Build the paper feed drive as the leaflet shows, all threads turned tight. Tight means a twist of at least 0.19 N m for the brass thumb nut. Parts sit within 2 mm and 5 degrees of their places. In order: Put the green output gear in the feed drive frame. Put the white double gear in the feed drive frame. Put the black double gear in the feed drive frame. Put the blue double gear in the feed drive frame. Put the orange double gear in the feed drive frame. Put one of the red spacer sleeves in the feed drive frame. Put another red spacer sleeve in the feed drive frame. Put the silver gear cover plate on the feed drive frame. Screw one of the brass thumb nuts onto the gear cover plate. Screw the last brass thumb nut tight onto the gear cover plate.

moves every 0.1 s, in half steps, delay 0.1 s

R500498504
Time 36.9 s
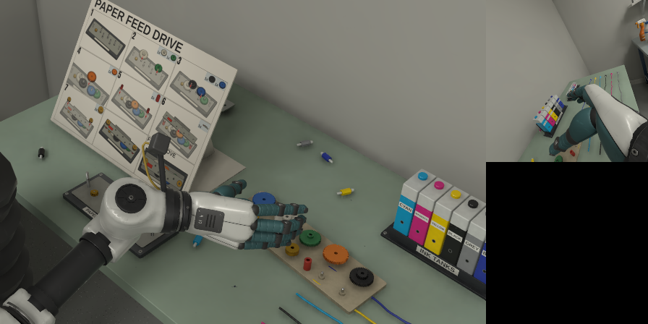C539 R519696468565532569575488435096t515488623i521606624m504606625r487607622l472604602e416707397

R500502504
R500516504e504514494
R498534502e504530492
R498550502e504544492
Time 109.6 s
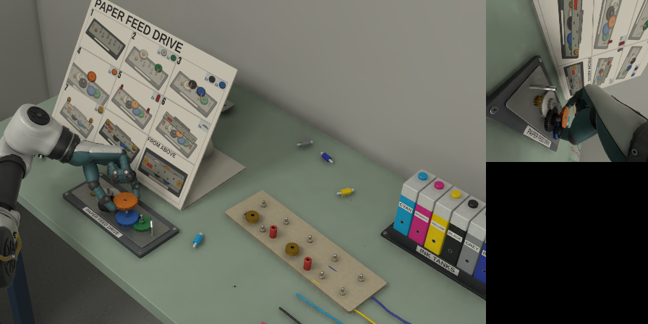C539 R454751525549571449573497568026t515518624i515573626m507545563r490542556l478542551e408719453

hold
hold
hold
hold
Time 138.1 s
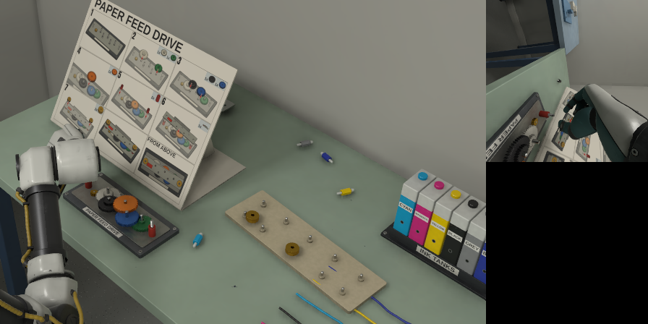C539 R433741539533572561417492555008t515530624i515563625m506543574r490540566l478539560e439729423

R498496498
R498486498e502490500
R498470498e502474500
R500452500e500458500
R498442500e502450502
R498442498e502450502
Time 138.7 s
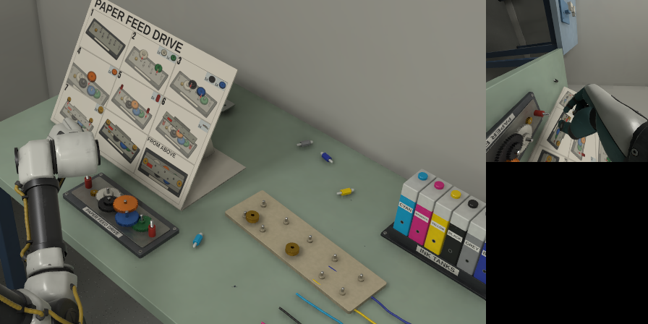C539 R433736540533571562417492555008t515530624i515563625m506543574r490540566l478539560e439725423

R498450498e500454498
R498458498e500454496
R498458498e498454496
R498456498e500452498
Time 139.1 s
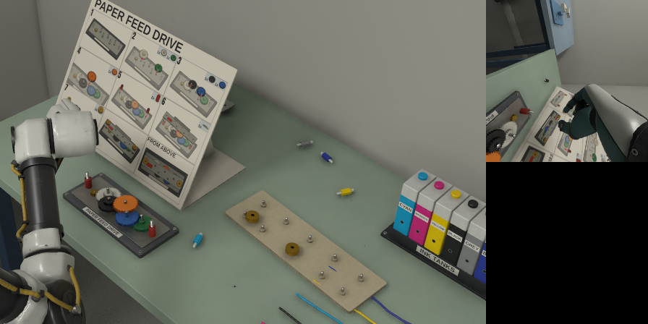C539 R433726539533571562417492555008t515530624i515563625m506543574r490540566l478539560e439716423

R498456498e500454498
R498464498e498456496
R498478498e498466496
hold
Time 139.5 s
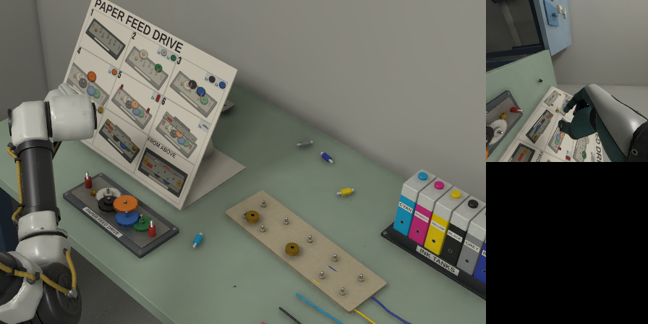C539 R433718539533572561417492555008t515530624i515563625m506543574r490540566l478539560e438707423

hold
hold
R498494500
hold
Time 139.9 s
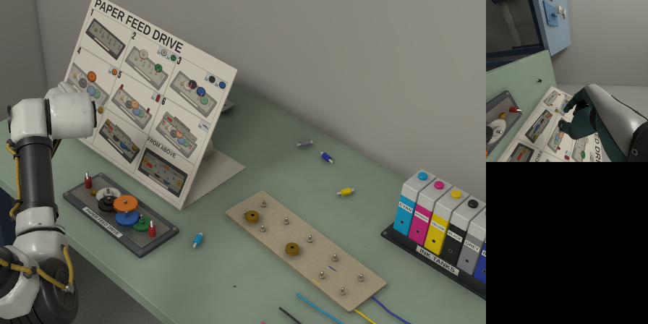C539 R433718539533572561417492555008t515530624i515563625m506543574r490540566l478539560e438705422

hold
Rt500495501i500507502m500500505
Rt499481502i499522502m499507525
Rt500467501i505534501m498532545
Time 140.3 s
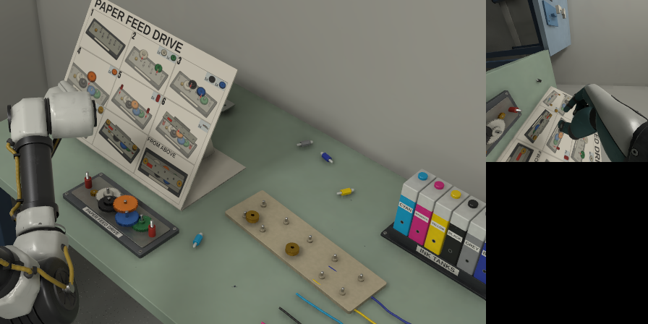C539 R433717539533572561417492555012t515528625i515567627m506543578r490540566l478539560e438705422

Rt500464498i505531498m500553543
Rt501475496i503521496m502550524
Ri505510498m501533506
Rm501516500
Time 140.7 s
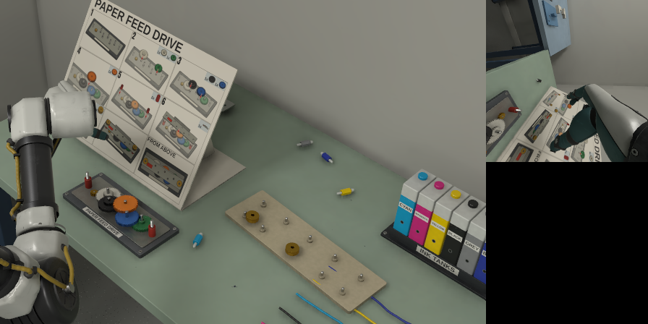C539 R433717539533572561417492555094t515490624i520603625m506595626r490540566l478539560e438705422

hold
hold
hold
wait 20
R536508478494494498500t500508502i500495501m500495500
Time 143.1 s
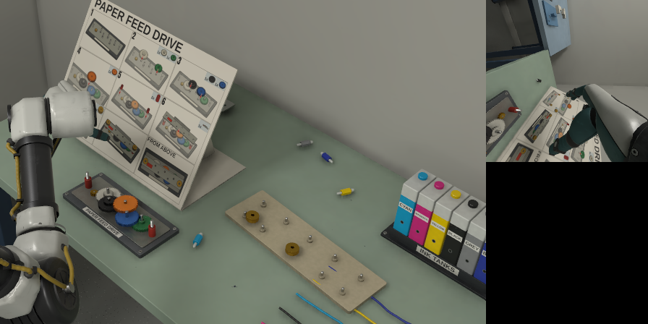C539 R433717539533572561417492555096t515488623i524605625m507606626r490540566l478539560e438705422

R572518460486488496500t500517502i500488501m500488500
R598524448482486494500i500489500
R598524448482484496500t499511500m500489500
R594526448482484496500t499509500i500493499m500489500
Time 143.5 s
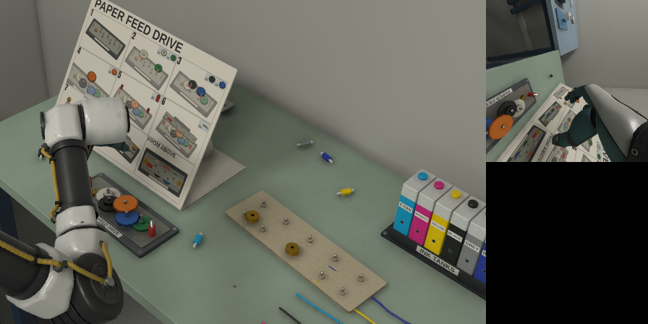C539 R450723531530577556412500547073t515505625i524592626m507594626r490540566l478539560e460694415

R592524450484484496500t500510500i500489500m500488500
R590524450482486496500t500511500i500488500m500488500
R592524448482486496500t500509500i500488500m500488500
R590522446482484496500t500509500i500488500m500487500
